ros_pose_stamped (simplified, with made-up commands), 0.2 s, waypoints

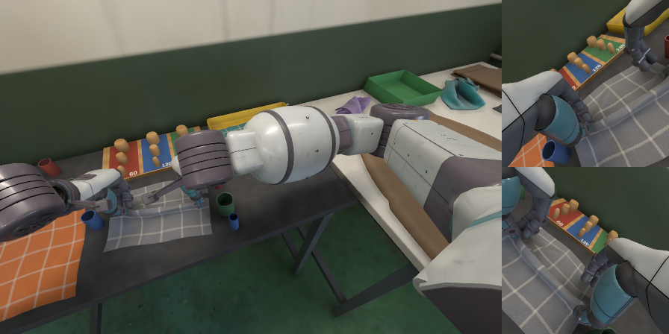R 578 -86 51, 0 1 -100, 100 -5 0, 46, tips 21 25 153, 30 92 155, 6 91 155. L 630 84 46, -1 -1 -100, -92 39 0, 0, tips 21 -55 151, 29 -73 154, 6 -73 151. Head -32 49. Camera 219 -41 530, 56 -35 -75, -52 -85 0
right_pose: {position: {x: 0.5782, y: -0.0862, z: 0.0515}, orientation: {x: -0.725, y: -0.689, z: -0.002, w: 0.003}}
right_gripper: {position: 0.0461}
right_thumb: {thumb_x: 0.0214, thumb_y: 0.0250, thumb_z: 0.1529}
right_index: {index_x: 0.0301, index_y: 0.0915, index_z: 0.1548}
right_middle: {middle_x: 0.0058, middle_y: 0.0914, middle_z: 0.1548}
left_pose: {position: {x: 0.6303, y: 0.0844, z: 0.0456}, orientation: {x: 0.550, y: -0.835, z: 0.004, w: 0.006}}
left_gripper: {position: 0.0000}
left_thumb: {thumb_x: 0.0209, thumb_y: -0.0547, thumb_z: 0.1508}
left_index: {index_x: 0.0293, index_y: -0.0725, index_z: 0.1542}
left_middle: {middle_x: 0.0056, middle_y: -0.0726, middle_z: 0.1511}
head: {pan: -0.550, tilt: 0.849}

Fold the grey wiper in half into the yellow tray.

right_pose: {position: {x: 0.5766, y: -0.0853, z: 0.0505}, orientation: {x: -0.725, y: -0.689, z: -0.003, w: -0.001}}
right_gripper: {position: 0.0462}
right_thumb: {thumb_x: 0.0210, thumb_y: 0.0241, thumb_z: 0.1531}
right_index: {index_x: 0.0301, index_y: 0.0916, index_z: 0.1549}
right_middle: {middle_x: 0.0058, middle_y: 0.0916, middle_z: 0.1549}
left_pose: {position: {x: 0.6303, y: 0.0844, z: 0.0436}, orientation: {x: 0.550, y: -0.835, z: 0.004, w: 0.005}}
left_thumb: {thumb_x: 0.0246, thumb_y: -0.0761, thumb_z: 0.1414}
left_index: {index_x: 0.0289, index_y: -0.0522, index_z: 0.1461}
left_middle: {middle_x: 0.0057, middle_y: -0.0716, middle_z: 0.1506}
